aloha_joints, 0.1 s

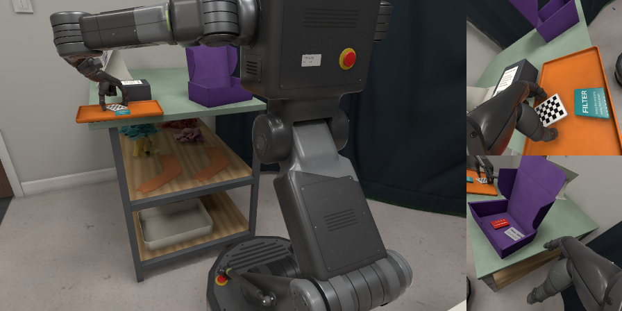R joints 94 52 -88 85 107 -58 -9, 555 -210 974, -14 15 -98, 76 65 0, 96, tips 15 -12 123, 24 104 125, 6 107 125, -10 40 66, -21 39 59. L joints 76 65 -84 60 125 -64 -75, 513 466 841, 0 0 -100, -54 84 0, 70, tips 15 -4 124, 24 -89 126, 6 -89 125, -10 -40 66, -22 -39 59. Torso joints 268. Base. Camera -611 444 1148, 83 -35 -44, -38 -93 2
[1.332, 1.143, -1.475, 1.050, 2.187, -1.116, -1.314, 0.73, 0.015, -0.004, 0.124, 0.024, -0.089, 0.126, 0.006, -0.089, 0.125, -0.010, -0.040, 0.066, -0.022, -0.039, 0.059, 1.641, 0.903, -1.535, 1.477, 1.868, -1.004, -0.149, 1.00, 0.015, -0.012, 0.123, 0.024, 0.104, 0.125, 0.006, 0.107, 0.125, -0.010, 0.040, 0.066, -0.021, 0.039, 0.059, 0.268, 0.000, 0.000, 0.000]

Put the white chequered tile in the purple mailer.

[1.322, 1.139, -1.473, 1.045, 2.190, -1.109, -1.322, 0.73, 0.015, -0.004, 0.124, 0.024, -0.089, 0.126, 0.006, -0.090, 0.125, -0.010, -0.040, 0.066, -0.021, -0.039, 0.059, 1.641, 0.902, -1.535, 1.475, 1.869, -1.004, -0.150, 1.00, 0.015, -0.011, 0.123, 0.024, 0.106, 0.124, 0.007, 0.107, 0.125, -0.010, 0.040, 0.065, -0.021, 0.039, 0.059, 0.268, 0.000, 0.000, 0.000]
